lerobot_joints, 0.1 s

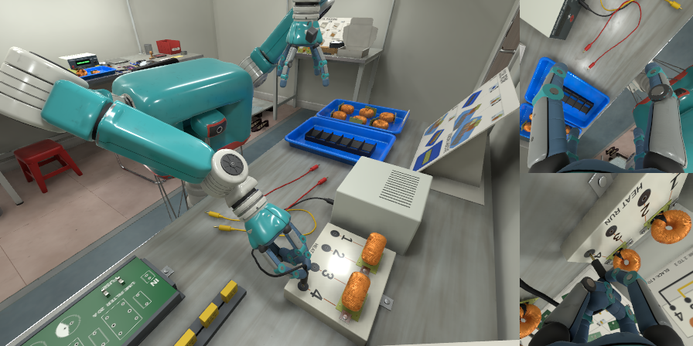R joints 122 55 -124 99 -129 33 -87, 666 -209 82, 78 11 -62, 61 9 78, 0, tips 0 15 98, 7 0 122, 0 -15 77, -8 0 122. L joints 141 53 -93 89 -44 97 -26, 402 118 294, 0 0 -100, 0 -100 0, 126, tips 0 73 123, 73 0 123, 0 -73 123, -73 0 123. Torso joints 277. Base. Camera 798 -442 469, -58 58 -58, 72 69 -2
{"right_j1.pos": 121.7, "right_j2.pos": 55.0, "right_j3.pos": -124.2, "right_j4.pos": 98.6, "right_j5.pos": -129.1, "right_j6.pos": 32.6, "right_j7.pos": -87.1, "right_grip.pos": 0, "right_thumb_x.pos": 0.0, "right_thumb_y.pos": 14.9, "right_thumb_z.pos": 98.0, "right_index_x.pos": 7.1, "right_index_y.pos": 0.0, "right_index_z.pos": 121.9, "right_middle_x.pos": 0.0, "right_middle_y.pos": -14.7, "right_middle_z.pos": 77.2, "right_ring_x.pos": -8.4, "right_ring_y.pos": 0.0, "right_ring_z.pos": 122.2, "left_j1.pos": 141.3, "left_j2.pos": 53.2, "left_j3.pos": -93.2, "left_j4.pos": 89.2, "left_j5.pos": -44.2, "left_j6.pos": 97.3, "left_j7.pos": -26.1, "left_grip.pos": 100, "left_thumb_x.pos": 0.0, "left_thumb_y.pos": 72.7, "left_thumb_z.pos": 123.1, "left_index_x.pos": 72.8, "left_index_y.pos": 0.0, "left_index_z.pos": 123.1, "left_middle_x.pos": 0.0, "left_middle_y.pos": -72.8, "left_middle_z.pos": 123.1, "left_ring_x.pos": -72.8, "left_ring_y.pos": 0.0, "left_ring_z.pos": 123.1, "t1.pos": 277.0, "forward.pos": 0.0, "left.pos": 0.0, "turn_left.pos": 0.0}

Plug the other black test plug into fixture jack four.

{"right_j1.pos": 121.1, "right_j2.pos": 55.0, "right_j3.pos": -123.9, "right_j4.pos": 98.6, "right_j5.pos": -130.1, "right_j6.pos": 32.8, "right_j7.pos": -86.4, "right_grip.pos": 0, "right_thumb_x.pos": 0.0, "right_thumb_y.pos": 23.2, "right_thumb_z.pos": 85.1, "right_index_x.pos": -6.8, "right_index_y.pos": -1.0, "right_index_z.pos": 112.9, "right_middle_x.pos": 0.0, "right_middle_y.pos": -17.2, "right_middle_z.pos": 79.4, "right_ring_x.pos": 4.5, "right_ring_y.pos": 2.0, "right_ring_z.pos": 114.9, "left_j1.pos": 141.3, "left_j2.pos": 53.2, "left_j3.pos": -93.2, "left_j4.pos": 89.2, "left_j5.pos": -44.2, "left_j6.pos": 97.3, "left_j7.pos": -26.1, "left_grip.pos": 100, "left_thumb_x.pos": 0.0, "left_thumb_y.pos": 72.7, "left_thumb_z.pos": 123.1, "left_index_x.pos": 72.8, "left_index_y.pos": 0.0, "left_index_z.pos": 123.1, "left_middle_x.pos": 0.0, "left_middle_y.pos": -72.8, "left_middle_z.pos": 123.1, "left_ring_x.pos": -72.8, "left_ring_y.pos": 0.0, "left_ring_z.pos": 123.1, "t1.pos": 277.0, "forward.pos": 0.0, "left.pos": 0.0, "turn_left.pos": 0.0}
